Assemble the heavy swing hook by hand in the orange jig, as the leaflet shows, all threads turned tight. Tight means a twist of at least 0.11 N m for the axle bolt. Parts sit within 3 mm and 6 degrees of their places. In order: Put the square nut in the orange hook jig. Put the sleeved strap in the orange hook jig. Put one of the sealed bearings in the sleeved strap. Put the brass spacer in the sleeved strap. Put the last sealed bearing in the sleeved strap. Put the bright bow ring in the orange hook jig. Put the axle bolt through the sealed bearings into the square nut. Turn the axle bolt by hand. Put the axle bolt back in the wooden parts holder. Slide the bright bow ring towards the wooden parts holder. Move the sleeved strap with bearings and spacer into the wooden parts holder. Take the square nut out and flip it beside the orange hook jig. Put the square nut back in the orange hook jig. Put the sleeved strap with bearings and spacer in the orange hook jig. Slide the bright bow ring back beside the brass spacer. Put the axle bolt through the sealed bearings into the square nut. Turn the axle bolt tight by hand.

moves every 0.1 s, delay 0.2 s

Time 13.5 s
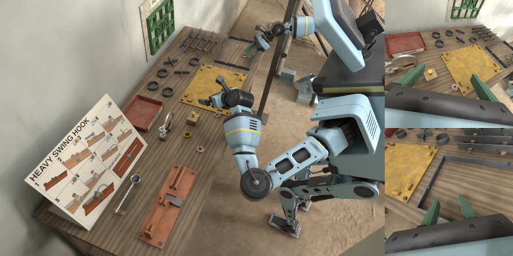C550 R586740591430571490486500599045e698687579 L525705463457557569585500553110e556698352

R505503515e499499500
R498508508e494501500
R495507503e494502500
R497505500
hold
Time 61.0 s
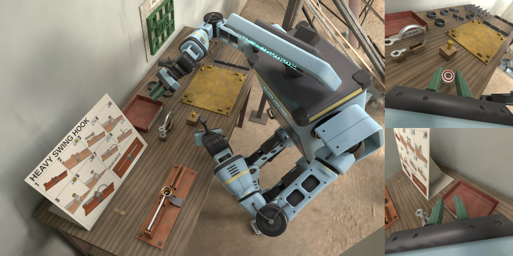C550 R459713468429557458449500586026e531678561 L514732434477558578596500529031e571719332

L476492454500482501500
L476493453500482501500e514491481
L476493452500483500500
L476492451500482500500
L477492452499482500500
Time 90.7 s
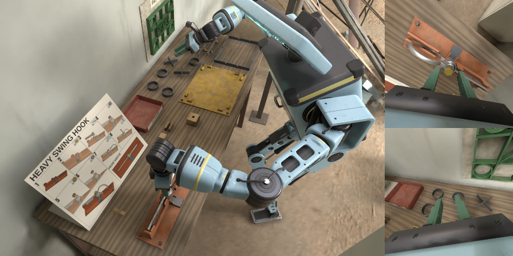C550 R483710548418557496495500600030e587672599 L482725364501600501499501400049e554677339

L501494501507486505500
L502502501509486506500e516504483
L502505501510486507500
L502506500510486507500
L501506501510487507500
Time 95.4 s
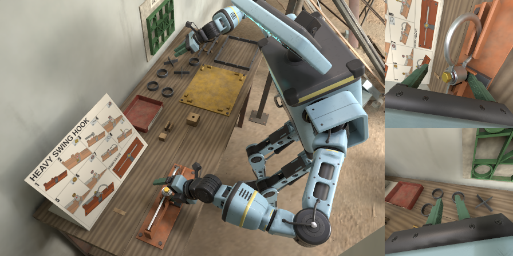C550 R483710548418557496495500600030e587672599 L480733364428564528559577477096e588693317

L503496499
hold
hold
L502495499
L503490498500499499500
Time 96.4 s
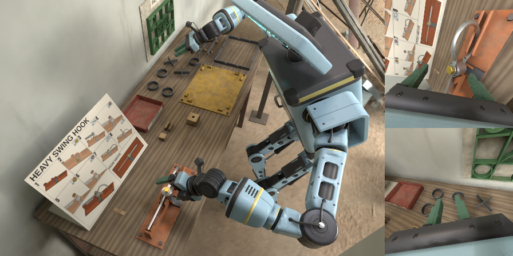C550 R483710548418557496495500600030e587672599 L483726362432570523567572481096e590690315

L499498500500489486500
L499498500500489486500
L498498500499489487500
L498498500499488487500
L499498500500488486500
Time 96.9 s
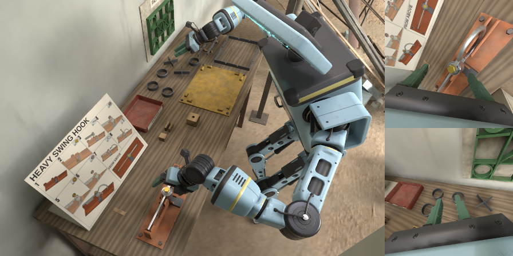C550 R483710548418557496495500600030e587672599 L482725362449585511586551498096e579688320

L500497500500489486500
L500497500500489486500
L499497500500489487500
L499497501500489487500
L500496501500489487500
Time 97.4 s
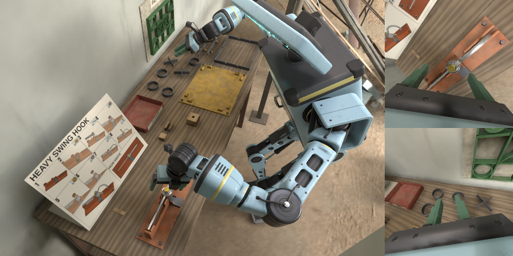C550 R483710548418557496495500600030e587672599 L482724362472596502594527519096e567685328

L500497501500490487500
L500497501500491489500
L500497501499493492500
L500498501500495495500
L500499500500493496460
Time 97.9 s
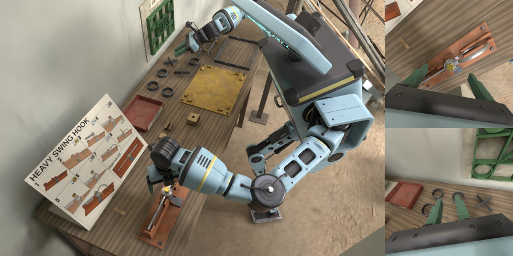C550 R483710548418557496495500600030e587672599 L482722363495600500593505537096e556681337

L499499500500477498460
L499500500500459500460
L500501500500450501460
L500500500500449501474
L500500500500449501500e500499499
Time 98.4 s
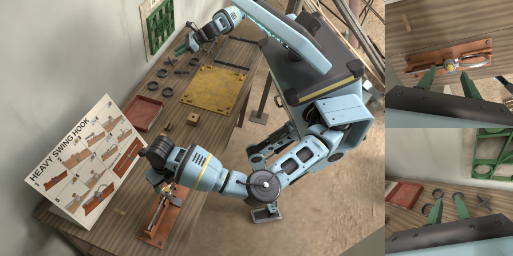C550 R483710548418557496495500600030e587672599 L481722363500600500567500575051e554681340

L500500500500449500500
L500500500500449500500
L500500500500449501500
L500500500500448501500
L500500500500448500500
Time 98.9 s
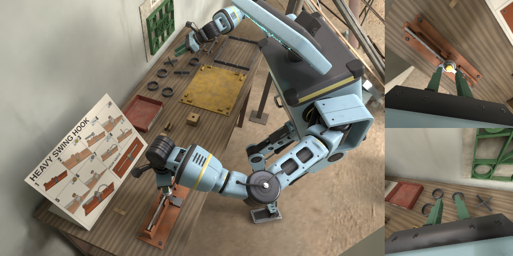C550 R483710548418557496495500600030e587672599 L482722363499600500476500597032e554681340

L500500500500449500500
L500500500500449501500
L500500500500449501500
L500501500500449500500
L500500501500449500500
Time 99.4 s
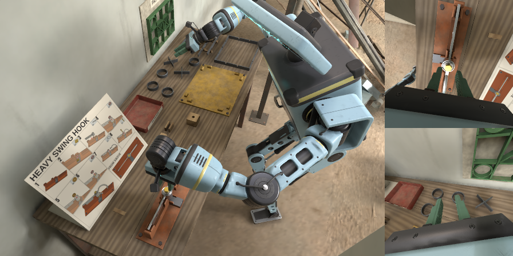C550 R483710548418557496495500600030e587672599 L482722363499600500406499533032e554683341

L500500500500452500500
L500500500500470501500
hold
L500500500500499500500
hold
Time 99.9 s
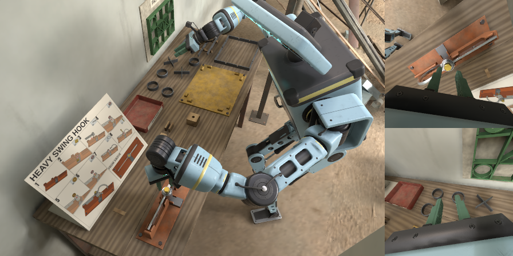C550 R483710548418557496495500600030e587672599 L482722363499600499408499460032e553685342

hold
L501504500
L501508500501501499500
L501513500
L501515501501500499500
L501514501
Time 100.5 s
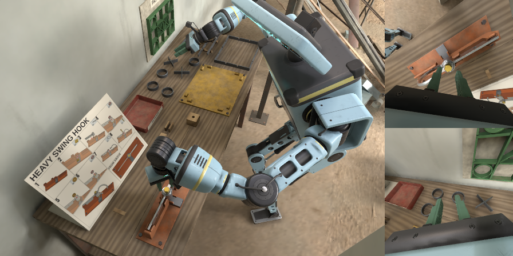C550 R483710548418557496495500600030e587672599 L482724363500600500408500460032e554686342

L500510500
L500505500
hold
L500500500
L500500500500500500468
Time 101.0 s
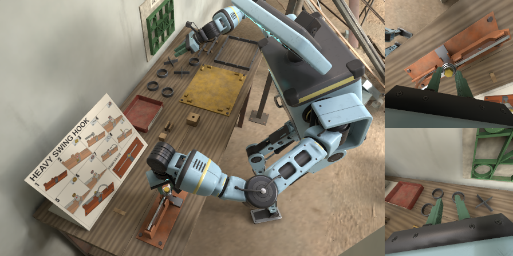C550 R483710548418557496495500600030e587672599 L482730363501600501408501460032e554689342

hold
hold
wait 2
L500499500
L500498500
L500496500
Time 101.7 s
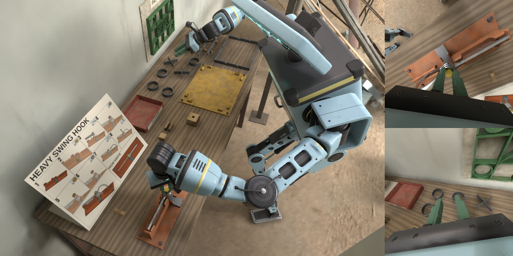C550 R483710548418557496495500600030e587672599 L482730363501600501408501460018e554689342

L500496500
hold
hold
hold
L500497500
L500495500
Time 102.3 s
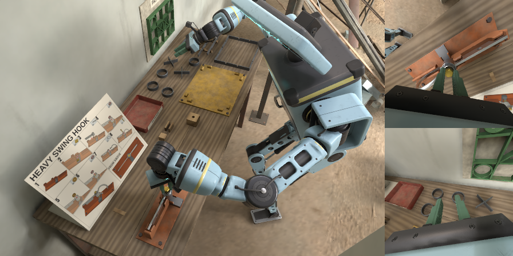C550 R483710548418557496495500600030e587672599 L482728363501600501408501460018e554688342

L500494500
L500495500
hold
hold
L500501500
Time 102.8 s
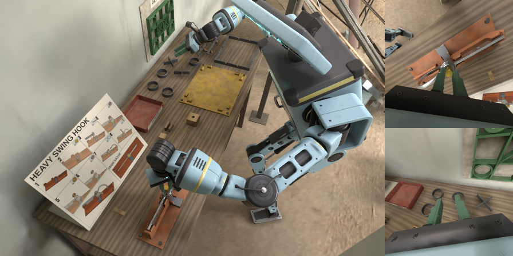C550 R483710548418557496495500600030e587672599 L482726363500600501408501460018e554687342

L500502500
L500503500
L500504500
L500503500
L500502500
L500501500
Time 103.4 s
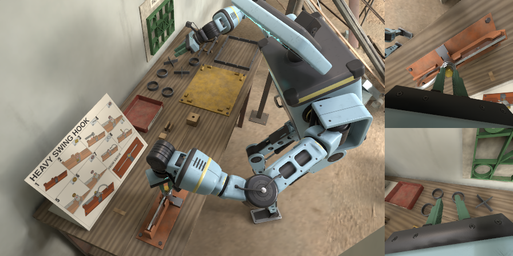C550 R483710548418557496495500600030e587672599 L482727363501600501408501460018e554688342

hold
hold
L500501500
L500502500500504500500
L500502500500522500500
L500500500500542500500
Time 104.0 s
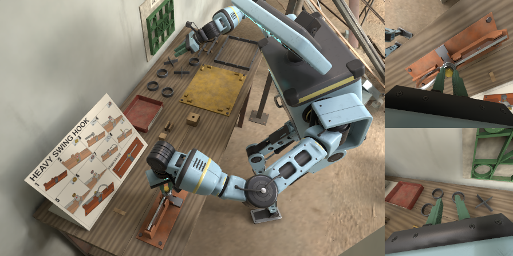C550 R483710548418557496495500600030e587672599 L482728363501600501408501461018e554688342

L500499500501550500500
L500500500501551500500
L500500500500551500500
L500499500500552501500
L500500500501552501500
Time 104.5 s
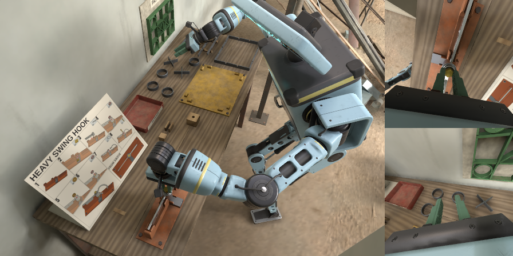C550 R483710548418557496495500600030e587672599 L482729363501600501408501540018e554687341

L500500500501552500500
L500500500500552500500
L500500500500552500500
L500500500501552500500
L500500500501552500500
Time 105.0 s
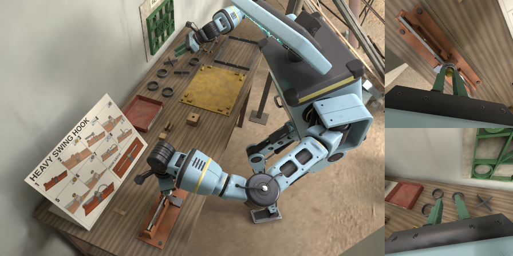C550 R483710548418557496495500600030e587672599 L482729363500600500484500599018e554685340

L500500500500552500500
L500499500500551500500
L500500500501551500500
L500500500501551500500
L500500499500552500500
